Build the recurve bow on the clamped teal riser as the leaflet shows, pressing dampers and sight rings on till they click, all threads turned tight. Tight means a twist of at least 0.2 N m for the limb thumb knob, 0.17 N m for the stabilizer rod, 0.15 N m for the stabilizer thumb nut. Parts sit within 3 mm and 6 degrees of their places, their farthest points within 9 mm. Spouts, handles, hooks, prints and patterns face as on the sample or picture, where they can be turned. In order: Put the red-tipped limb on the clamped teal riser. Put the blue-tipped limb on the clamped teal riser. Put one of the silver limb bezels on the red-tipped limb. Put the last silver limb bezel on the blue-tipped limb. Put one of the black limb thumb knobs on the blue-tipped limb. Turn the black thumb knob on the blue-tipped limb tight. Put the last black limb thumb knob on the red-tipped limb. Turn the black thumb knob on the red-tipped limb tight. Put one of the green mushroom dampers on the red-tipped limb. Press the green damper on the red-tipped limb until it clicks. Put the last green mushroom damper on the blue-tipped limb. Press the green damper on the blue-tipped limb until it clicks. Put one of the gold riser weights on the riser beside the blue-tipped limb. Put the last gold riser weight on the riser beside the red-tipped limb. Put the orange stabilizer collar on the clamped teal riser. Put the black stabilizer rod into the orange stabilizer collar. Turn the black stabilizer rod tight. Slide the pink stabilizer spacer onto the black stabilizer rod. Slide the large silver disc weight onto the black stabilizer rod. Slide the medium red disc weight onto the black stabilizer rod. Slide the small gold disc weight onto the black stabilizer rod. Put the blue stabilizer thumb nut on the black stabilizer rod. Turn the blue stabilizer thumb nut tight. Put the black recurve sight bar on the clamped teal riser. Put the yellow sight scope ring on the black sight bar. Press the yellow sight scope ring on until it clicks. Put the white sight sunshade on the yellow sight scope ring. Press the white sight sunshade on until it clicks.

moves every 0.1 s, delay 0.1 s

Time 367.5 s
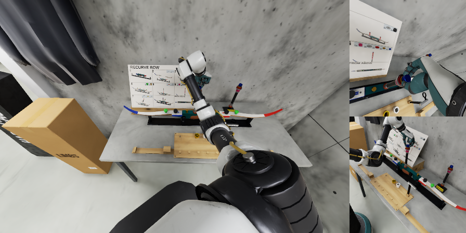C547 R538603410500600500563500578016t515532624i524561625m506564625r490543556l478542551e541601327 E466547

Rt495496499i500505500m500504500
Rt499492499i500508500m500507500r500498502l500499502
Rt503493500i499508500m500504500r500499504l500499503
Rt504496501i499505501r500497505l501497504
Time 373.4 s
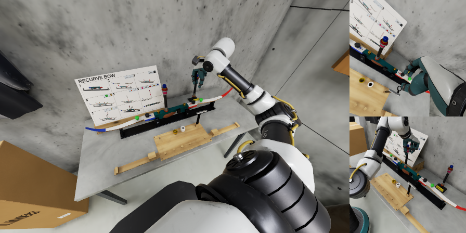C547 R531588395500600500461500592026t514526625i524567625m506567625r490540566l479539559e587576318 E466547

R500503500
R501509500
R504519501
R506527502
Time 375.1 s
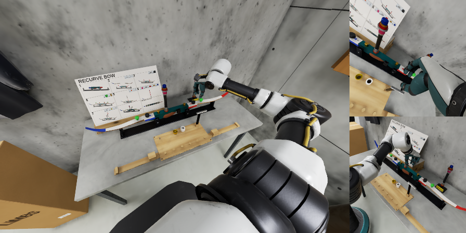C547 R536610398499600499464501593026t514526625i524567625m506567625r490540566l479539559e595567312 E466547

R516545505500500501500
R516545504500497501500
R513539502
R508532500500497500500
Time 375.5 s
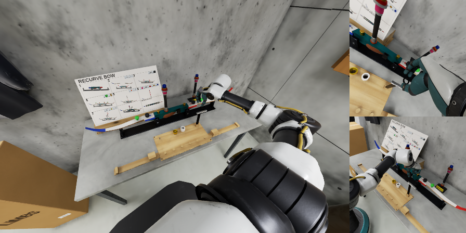C547 R543629400498600498463501593026t514526625i524567625m506567625r490540566l479539559e595577309 E466547

R503522500
R500513500
R499505499
hold
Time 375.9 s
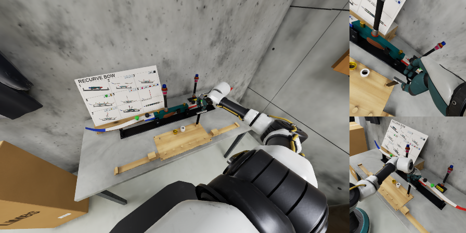C547 R545638400498600498461501592026t514526625i524567625m506567625r490540566l479539559e592587307 E466547

hold
R499498499
hold
R499500499
R499503499
R500509499
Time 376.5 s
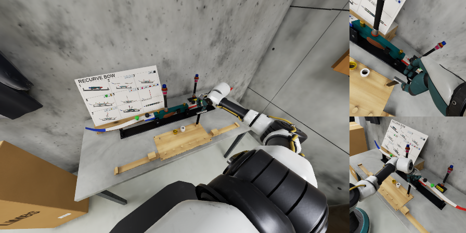C547 R545638400498600498461501592026t514526625i524567625m506567625r490540566l479539559e592587307 E466547

R500515499
R500517499
R499516499
R499513499
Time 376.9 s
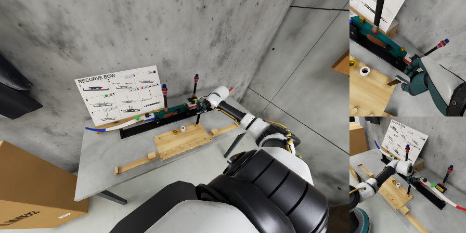C547 R545644400498600498461501592026t514526625i524567625m506567625r490540566l479539559e589593305 E466547

R499510499501500500500
R499506499
hold
hold
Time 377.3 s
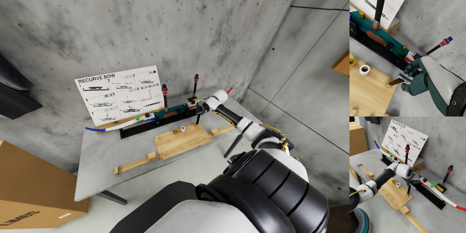C547 R545649400498600499461500592026t514526625i524567625m506567625r490540566l479539559e587597304 E466547

hold
Rt501507500i500495500m500496500
hold
Rt500506500i500495500m500496500
Rt500505500i500495500m500496500
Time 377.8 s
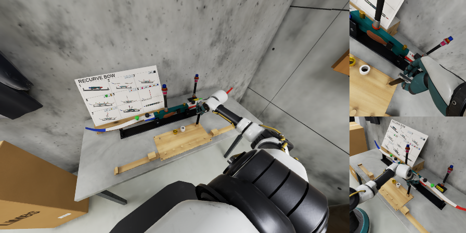C547 R545649400498600499461500592018t515531625i524564625m506564625r490540566l479539559e587597304 E466547

Rt500505500i500495500m500496500
Rt500505500i500495500m500496500
Rt500506500i500494500m500496500
Rt500500499i500500499m500495500
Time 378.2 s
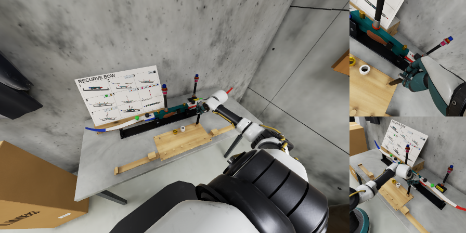C547 R545649400498600499461500592008t515536625i524559626m506559625r490540566l479539559e587597304 E466547

Rt500508497i499496498m500498499
Rt502519493i498492497m500495497r500500498l500500498
Rt503528488i497487495m500491494r500500497
Rt503528488i497486495m499488494r500500497l501500497
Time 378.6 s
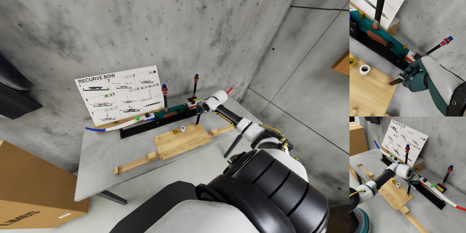C547 R545649400498600499461500592006t515537625i524558625m506558625r490540565l479539559e587597304 E466547

R499496499r500500497
R499491499r500500497l501501498
R499484499i497486494r500500497l501501498
R499476499r500500497l500500498
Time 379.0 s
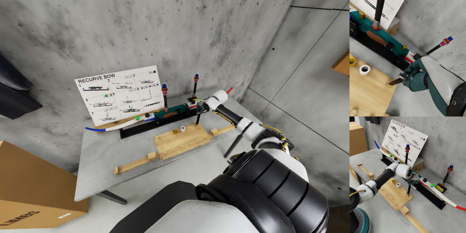C547 R545647400498600499461500592005t515538624i524557626m505558625r490540561l479540555e588595304 E466547

R498471499l500500498
R497470499r500501497l500500498
R489472500
R476476502
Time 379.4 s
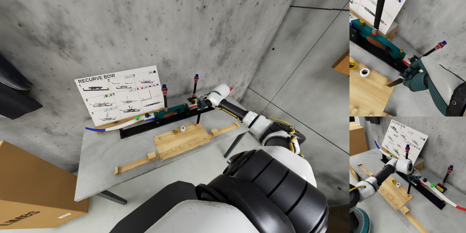C547 R544638400498600499461500592004t514538624i523557625m505558625r491540558l479540553e592587306 E466547

R467477503500500499500r499501499l500501499
R465476503
R466475503501500499500
R467474503r500502499l500501499
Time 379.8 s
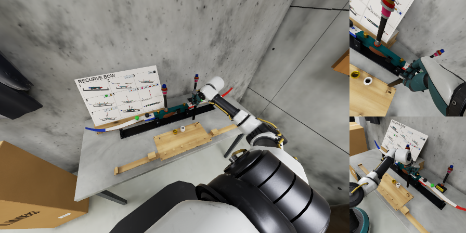C547 R532627402499600499461501592004t514538624i523557625m505558625r490541557l478541552e578599312 E466547

R468474502501501499500
R470475502
R475480501
R483485501
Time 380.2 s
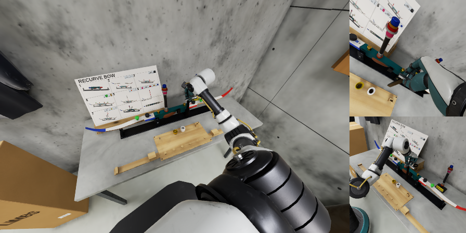C547 R521619403500600500462500592004t514538624i523557625m505558625r490543556l478542551e564605316 E466547

R491491500
hold
R499497498
hold
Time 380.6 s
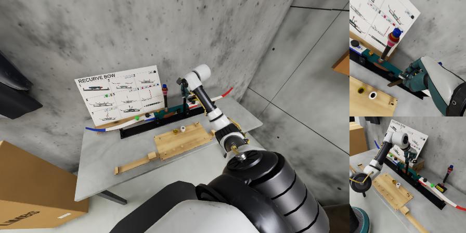C547 R516615404500600500462500592004t514538624i523557625m505558625r490543556l478542551e557606319 E466547

hold
hold
hold
hold
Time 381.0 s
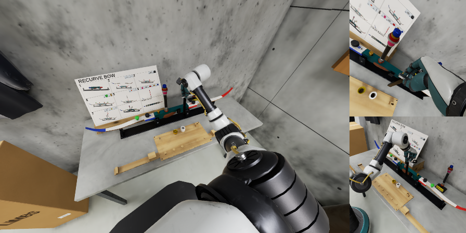C547 R516615403500600500462500592004t514538624i523557625m505558625r490543556l478542551e557606318 E466547

R500498498
hold
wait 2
R500498504500500502500
R500499510499500504500
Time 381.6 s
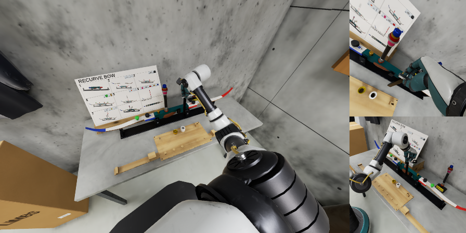C547 R516615403500600500462500592004t514538624i523557625m505558625r490543556l478542551e557606319 E466547

R499500516498500506500
R499501520498501508500
R499501522498501509500
R499501522498500509500
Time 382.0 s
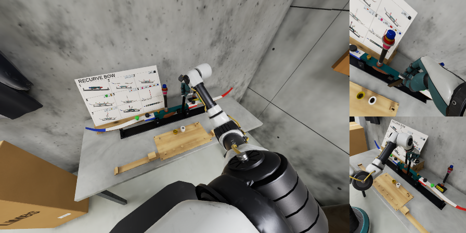C547 R516616410492600497462499593004t514538624i523557625m505558625r490543556l478542551e555604321 E466547

R499500522498500509500
R499501521498500509500t503526489m500488494
R499503514499501506500
R500505507500501503500
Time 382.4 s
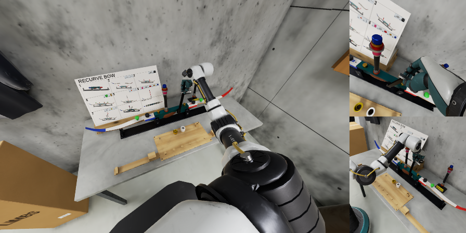C547 R515617419479598494462498593004t514538624i523557625m505558625r490543556l478542551e551599326 E466547

R500505501500500501500
R501504499
R502502499
R503500499
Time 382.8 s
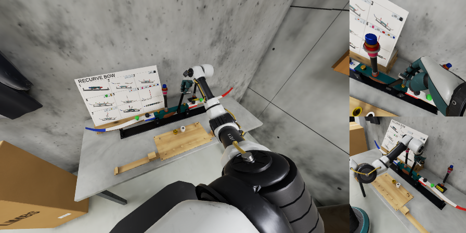C547 R515620421476597493463498593004t514538624i523557625m505558625r490543556l478542551e550598327 E466547

R501498499501500499500
R497498497502500497500
R491497495503500494500
R487497493503500492500
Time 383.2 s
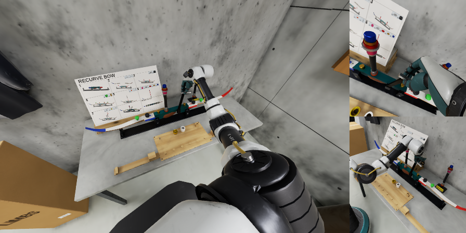C547 R515621422478597494463497593004t514538624i523557625m505558625r490543556l478542551e550599327 E466547

R486497492504500491500
R486496492504500491500
R486497493504500491500
R487497493503500492500
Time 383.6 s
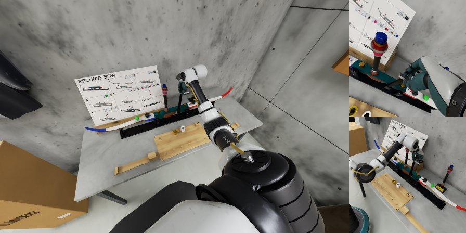C547 R510620419491600500462497593004t514538624i523557625m505558625r490543556l478542551e542603325 E466547

R491500495502500494500
R496502496
hold
R500499498
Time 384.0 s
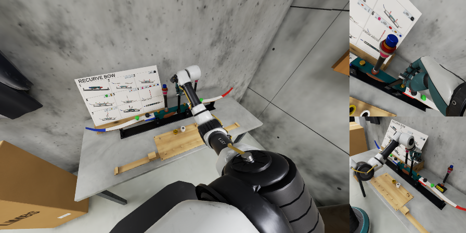C547 R508621418498600502462497593004t514538624i523557625m505558625r490543556l478542551e538605324 E466547

hold
hold
R499501499
R500504499
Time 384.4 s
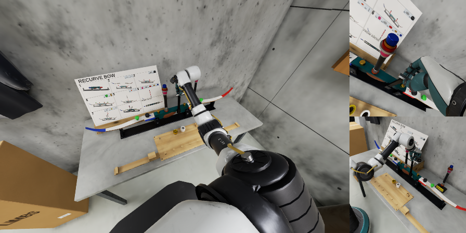C547 R507622418498600502462497593004t514538624i523557625m505558625r490543556l478542551e538605324 E466547

R501508498t503527488m500487493
R501509498500500501500
R500508499
R500505499t502521492i499489496m500490495
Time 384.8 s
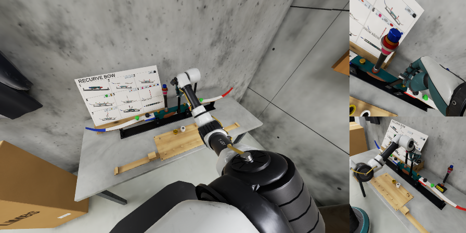C547 R508626418497600502462497593004t514538624i523557625m506558625r490543556l478542551e539606323 E466547

R500502499t501507498i500496499m500497499
R500500498t500499500i500501500m500501500
Rt500497500i499503500m499503500
Rt500496500i500505500m499505500
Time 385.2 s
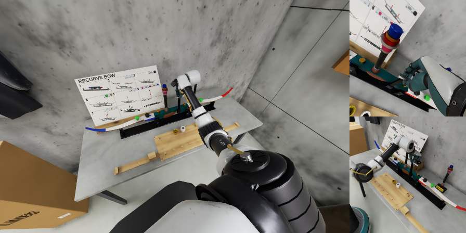C547 R508627418497600502462497593008t514536625i523559626m506559625r490543556l478542551e539607322 E466547

Rt501491500i500508500m500509500r500498504l500498504
Rt501493500i500505500m501505500l500499503
Ri500502500m501501500r500498507l501498506
R499497499t500499500i501500500r500500504l501500503
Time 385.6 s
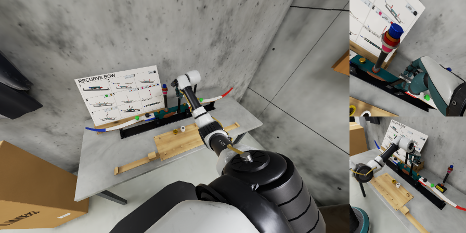C547 R508627418497600502462497593022t515529625i523565626m506567625r490541559l478540553e539607322 E466547

R499492499r500500504l500500503
R500487497t500495500i500505500m500505500l500500502
R500479490500502500500t500489500i500511500m500511500r500500502
R499475480500504500500
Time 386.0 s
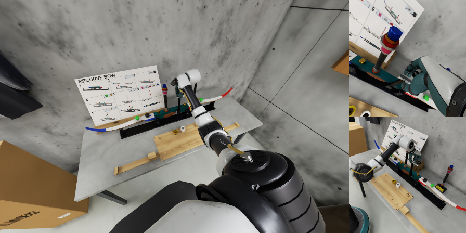C547 R508625418497600502462497593025t515527625i524567626m507567625r490541564l478540558e539606323 E466547

R497484465500507500500r500499501l500500501
R496500454500510499500r500499501
R494519454499511499500
R492533460499511499500l501499501
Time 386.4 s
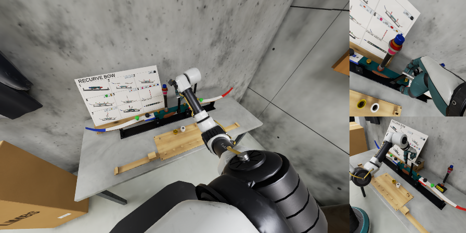C547 R507620406498600503471497596044t515517625i524576626m507576625r490540566l478540559e543612317 E466547

R491544466499510499500
R491547471499510499500
R491549475499510499500
R491549476499509499500
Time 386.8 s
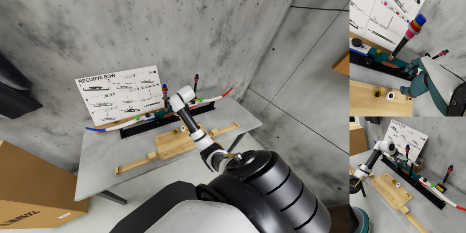C547 R504636392499600502486498599045t515517625i524576626m507576625r490540566l479539560e540624302 E466547

R492550478499508499500
R493549480499507500500
R495545485499505500500
R497538491500503500500
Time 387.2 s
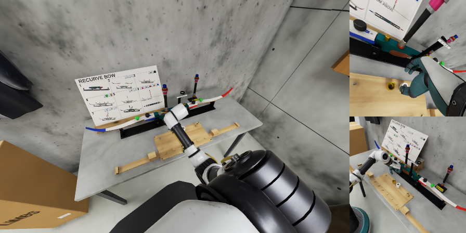C547 R501657383500600500498500600045t515517625i524576626m507576625r490540566l479539560e535630289 E466547

R498527496
R499517497
R499507499
hold
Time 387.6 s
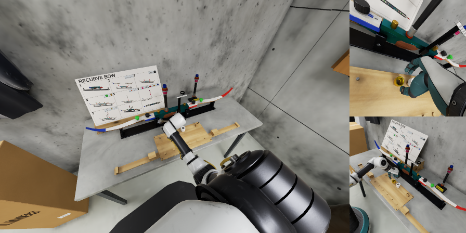C547 R500670381500600500500500600045t515517625i524576626m507576625r490540566l479539560e533632284 E466547

hold
hold
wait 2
R500504499500501500500
R500511499
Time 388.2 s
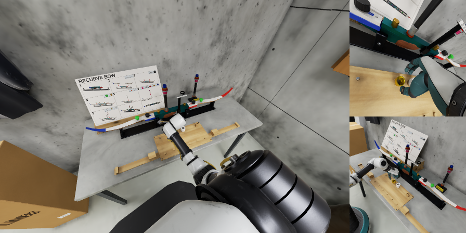C547 R500671381500600500501500600045t515517625i524576626m507576625r490540566l479539560e533632284 E466547

R500518499
R500521499
R500519499
R499514499
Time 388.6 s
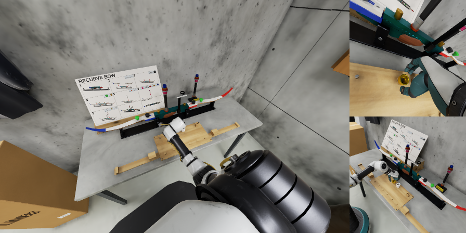C547 R500679381500600500501500600045t515517625i524576626m507576625r490540566l479539560e533632283 E466547

R499507499
hold
hold
Rt500506500i500494500m500494500
Rm500490500
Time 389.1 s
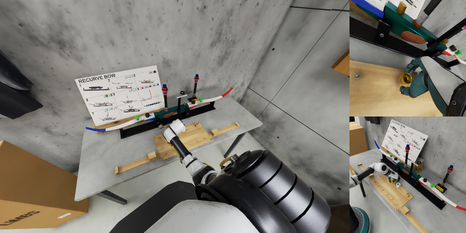C547 R500682381500600500501500600044t515517625i524576626m507576625r490540566l479539560e532632283 E466547

Rt500506500i500494500m500495500
Rt500505500i500494500m500495500
Rt500502499i500498499m500499499
Rt500508498i499497499m500495499r500501499l500501498
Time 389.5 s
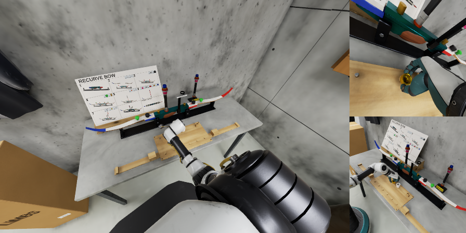C547 R500682381500600500501500600031t515523625i524568626m507569626r490540566l479539560e532632283 E466547

Rt501514496i499495498m499493497r500500497l500500497
Rt501516496i499494498m499492497l501500497
R500497499i499493498m500491497r500500497l501500497
R500493499r500500497
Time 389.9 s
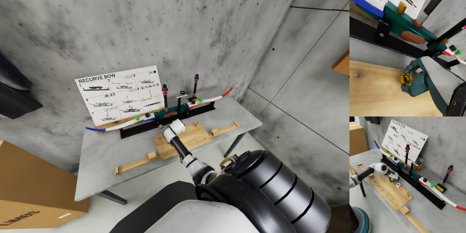C547 R500682381500600500501500600028t515525624i523568625m506568625r490540563l479539557e532632283 E466547

R500486500r500500497l500500498
R500473501r500500497l500500498
R501462503500501500500
R504452509500502500500r500501497l500501498
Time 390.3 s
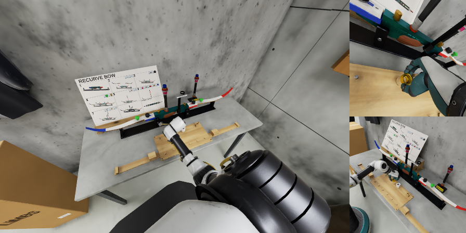C547 R501675382500600500501500600028t515525624i523568625m507568625r490540560l479539554e533632283 E466547

R507447514500503499500
R510444519500505499500
R511445522500506500500r499501499l500501499
R511447524500506500500
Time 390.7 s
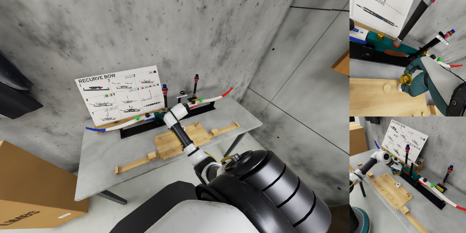C547 R504653388500600500507499600028t515525624i523568625m507568625r490541557l479540552e534629292 E466547

R512447525501505500500
R512448526501506500500t500515497i500494499r500501499l500501499
R512449529501506499500
R511452532500506499500
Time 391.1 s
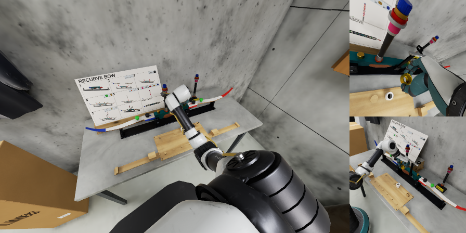C547 R509633399500600501515499599028t515524624i524567625m507568625r490542556l478542551e534622306 E466547

R510456537500507500500
R508465543501507500500
R505474547501507500500
R503486547501506499500
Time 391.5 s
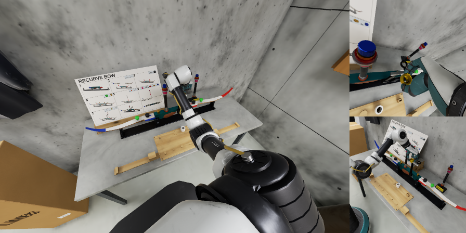C547 R513617416501600501525499597028t515525624i524567625m507568625r490542556l478542551e529608321 E466547

R501497540501505499500
R499506525
R499508511502501500500
R499506502
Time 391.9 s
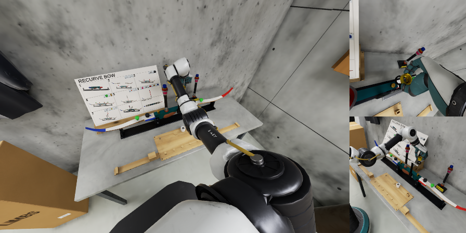C547 R514617430501600501530499595028t515525624i524567625m507568625r490542556l478542551e521594330 E466547

hold
hold
hold
R499503498499500501500
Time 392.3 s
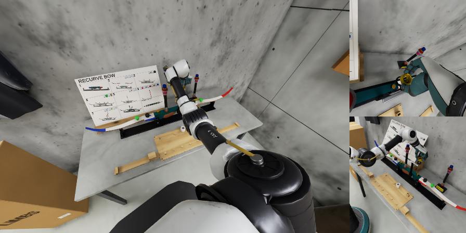C547 R514618431501600502530498595028t515525624i524567625m507568625r490542556l478542551e521594330 E466547

R498508498498501501500
R498509499498501501500
R498507499499500501500
R500506498
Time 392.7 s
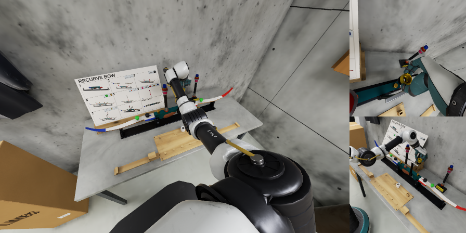C547 R513622431500600500531501595028t515525624i524567625m507568625r490542556l478542551e520594330 E466547

R500505497
R500504497
hold
hold
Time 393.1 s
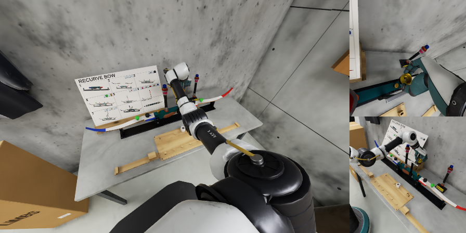C547 R513623431499600500531500595028t515525624i524567625m507568625r490542556l478542551e520594331 E466547

R499502499
hold
R498502497
Rt502514497r500501500
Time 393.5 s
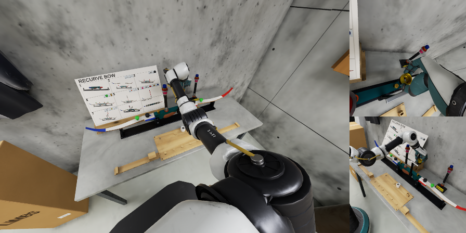C547 R513623431499600500531500595028t515525624i524567625m507568625r490542556l478542551e520594331 E466547

R499502495
R501502495
R502502497
hold
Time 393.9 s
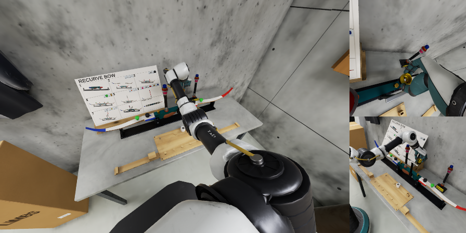C547 R513623431499600500531500595028t515525624i524567625m507568625r490543556l478542551e521595330 E466547

R500502499
R499502499
hold
R498503497
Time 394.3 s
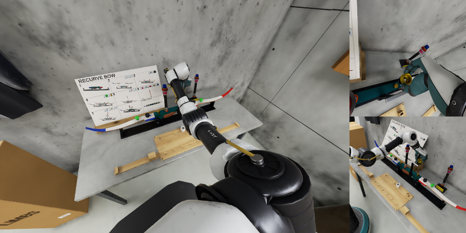C547 R513623431499600500531500595028t515525624i524567625m507568625r490543556l478542551e520594331 E466547

hold
hold
hold
R500499497
R500495497
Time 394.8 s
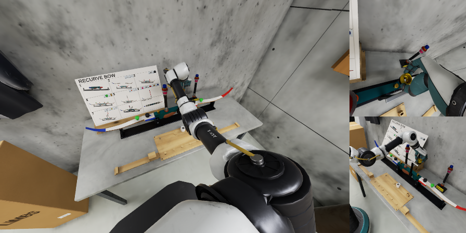C547 R513623431499600500531500595028t515525624i524567625m507568625r490543556l478542551e520594331 E466547

R500492497
R499489498
R500491498500500500500
hold
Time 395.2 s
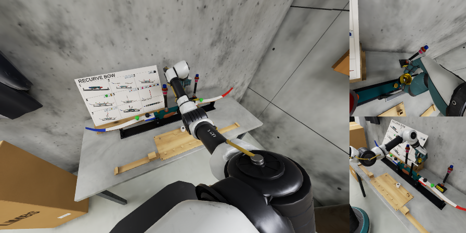C547 R513620430499600499531501595028t516525624i524567625m507568625r490543556l478542551e520594330 E466547

R500497498
hold
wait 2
R501501498501500504500
R503503499501500507500
